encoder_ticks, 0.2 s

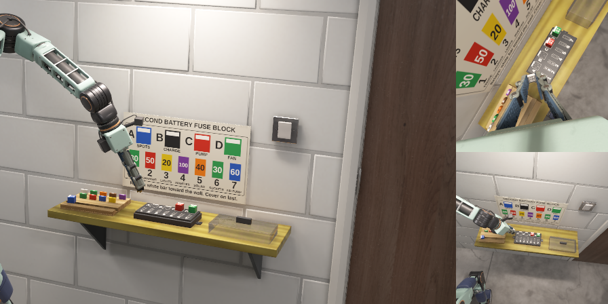R joints 4 68 -70 118 -72 -52 -74, 324 -461 844, 24 -38 -89, -85 -53 0, 20. Torso joints 351. Base. Camera -1355 -839 1355, 97 6 -23, 8 -100 6
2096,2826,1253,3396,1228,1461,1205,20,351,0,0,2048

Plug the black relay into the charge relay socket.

2162,2832,1257,3356,1228,1398,1082,0,351,0,0,2048
